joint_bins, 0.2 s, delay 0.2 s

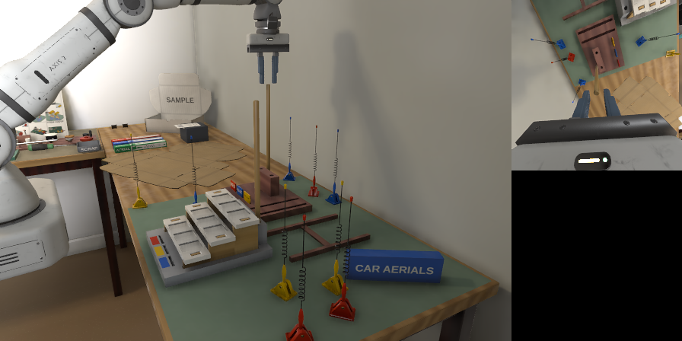R joints 0 45 44 0 91 -69, 740 3 344, 0 0 -100, -93 36 0, 25. Torso joints 479. Base. Camera 159 -866 431, 50 80 -33, 85 -53 -1

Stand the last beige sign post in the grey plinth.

128 128 135 128 122 128 59 128 128 128 128
